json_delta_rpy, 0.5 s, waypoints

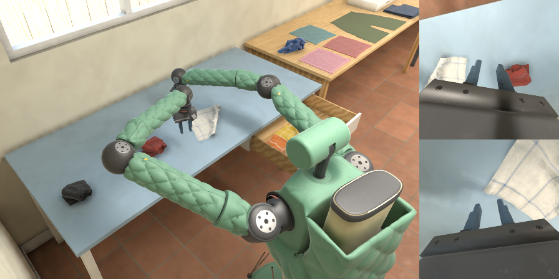R 1019 69 875, 0 0 -100, -77 -63 0, 36. L 732 190 962, 0 -1 -100, 19 98 -1, 35. Base. Camera -438 757 2031, 64 -39 -66, -52 -85 -1

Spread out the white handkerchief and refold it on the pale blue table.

{"right": {"position": {"x": 8.6, "y": -8.5, "z": -11.3}, "rotation": {"roll": 0.0, "pitch": -0.1, "yaw": 17.1}}, "left": {"position": {"x": 28.7, "y": -64.8, "z": -56.7}, "rotation": {"roll": 0.1, "pitch": 0.0, "yaw": 3.2}}}
